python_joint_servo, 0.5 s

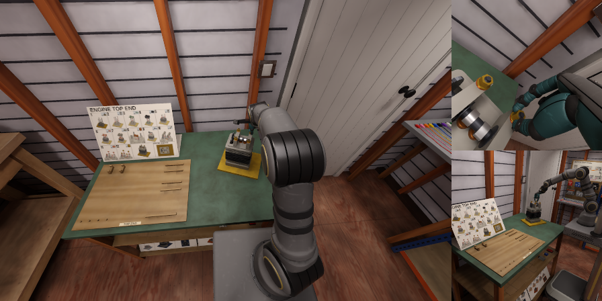R joints -22 21 -25 100 -5 25 22, 573 -5 223, 0 0 -100, 96 -28 0, 0, tips 12 31 104, 23 48 105, 5 37 56. Torso joints 577. Base. Camera 16 154 745, 65 -4 -76, -6 -100 0
arm.servo_j([-0.389, 0.372, -0.428, 1.737, -0.084, 0.443, 0.386])
arm.gripper.move(0.000)
arm.move_thumb(0.012, 0.031, 0.104)
arm.move_index(0.023, 0.048, 0.105)
arm.move_middle(0.005, 0.037, 0.056)
torso.move(0.577)
base.move(0.000, 0.000, 0.000)

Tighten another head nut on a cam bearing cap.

arm.servo_j([-0.387, 0.375, -0.427, 1.735, -0.083, 0.443, 0.384])
arm.move_thumb(0.020, 0.058, 0.091)
arm.move_index(0.018, 0.027, 0.094)
arm.move_middle(0.005, 0.037, 0.054)
